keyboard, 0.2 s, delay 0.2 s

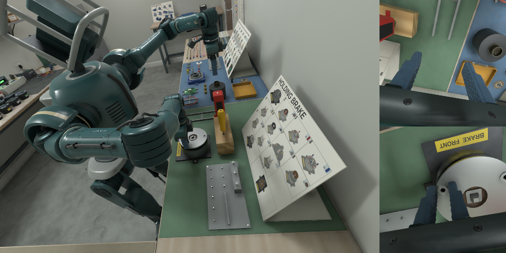R -129 555 546, 0 100 0, 3 0 100, 19. L 38 373 812, 0 100 0, 2 0 100, 62. Base. Camera 637, -13 64 76, 98 20 0

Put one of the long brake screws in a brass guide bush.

R> r10 s3 z11
